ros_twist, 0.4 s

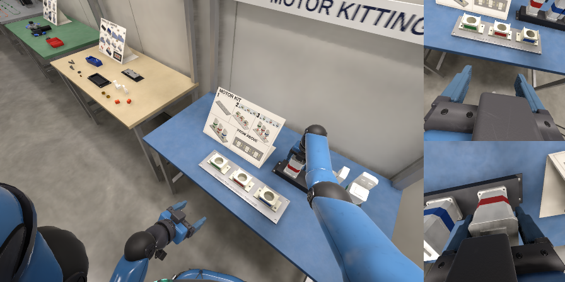R 686 -298 126, 6 -3 -100, 50 86 1, 75. L 322 126 224, 68 -38 -62, -48 -88 1, 82. Base. Camera 106 15 903, 63 12 -77, 19 -98 0

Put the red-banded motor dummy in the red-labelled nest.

right_twist: {linear: {x: -0.002, y: 0.000, z: 0.005}, angular: {x: 0.00, y: 0.00, z: 0.00}}
right_gripper: {position: 0.044}
left_twist: {linear: {x: 0.000, y: 0.000, z: 0.000}, angular: {x: 0.00, y: 0.00, z: 0.00}}
left_gripper: {position: 0.082}
cmd_vel: {linear: {x: 0.000, y: 0.000}, angular: {z: 0.000}}
